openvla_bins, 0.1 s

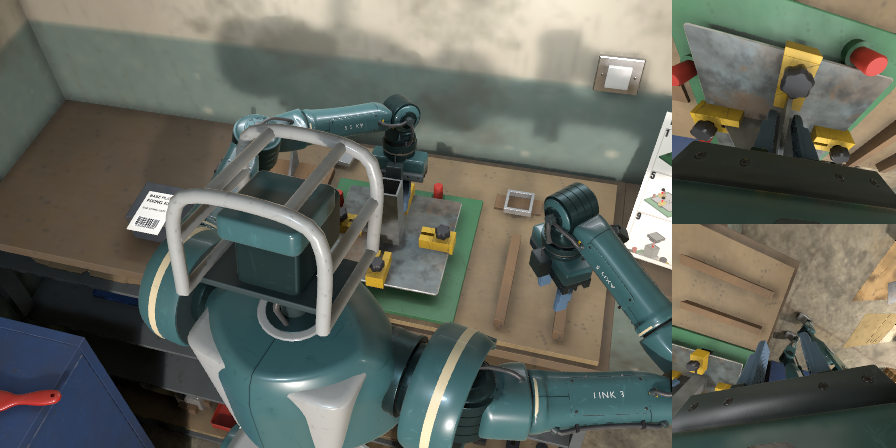R 361 112 1260, 9 65 76, 29 71 -64, 44. L 128 -42 1585, 1 83 56, 95 16 -26, 22. Base. Camera 1280, -9 -65 -76

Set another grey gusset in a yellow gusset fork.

128 128 128 128 128 128 102 128 128 128 128 128 128 57 128 128 128
